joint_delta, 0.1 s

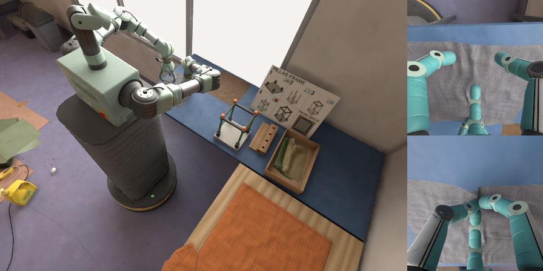R joints 79 16 -107 83 -123 82 77, 510 -55 814, 0 -1 -100, -87 49 0, 3, tips 0 -1 145, 12 8 144, -11 7 144. L joints 90 22 -122 91 108 -69 -61, 508 120 834, 0 1 -100, 86 50 1, 64, tips 0 40 147, 35 -20 147, -35 -20 146. Torso joints 408. Base. Camera -272 -690 1875, 46 27 -85, 61 -79 7

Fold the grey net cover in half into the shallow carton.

R500500500500500500500498t500504498i496497498m503498499 L484496502489491509495501t500500500i499500500m500500500 B500500500
